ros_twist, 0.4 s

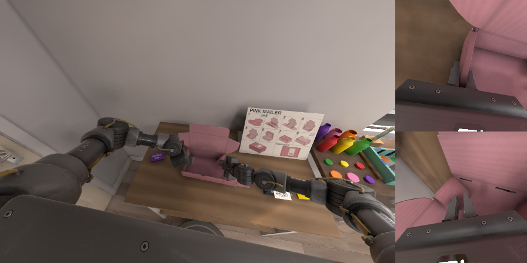R 508 -66 49, 56 45 -70, -79 3 -61, 13. L 503 147 25, 44 -1 -90, -2 -100 0, 9. Base. Camera 126 12 768, 64 11 -76, 17 -99 0

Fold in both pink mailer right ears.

right_twist: {linear: {x: 0.041, y: 0.040, z: -0.001}, angular: {x: -0.06, y: -0.01, z: -0.05}}
right_gripper: {position: 0.012}
left_twist: {linear: {x: 0.000, y: 0.000, z: 0.000}, angular: {x: 0.00, y: 0.00, z: 0.00}}
left_gripper: {position: 0.000}
cmd_vel: {linear: {x: 0.000, y: 0.000}, angular: {z: 0.000}}
